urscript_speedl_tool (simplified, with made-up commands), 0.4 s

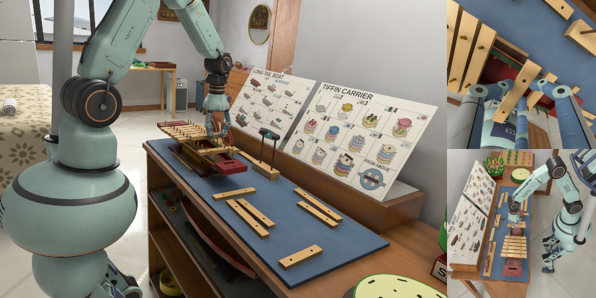R -9 347 1115, 1 100 0, 50 -1 -86, 29, tips 0 -23 147, 19 12 147, -18 12 146. Base. Camera 501, 2 34 94, 100 -7 0

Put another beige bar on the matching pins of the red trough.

speedl(in_tool([-0.002, 0.000, 0.033, -0.02, 0.04, 0.00]), a=5)
rq_move(229)
set_thumb([0.000, 0.000, 0.000])
set_index([0.000, 0.000, 0.000])
set_middle([0.000, 0.000, 0.000])
set_base([0.000, 0.000, 0.000])
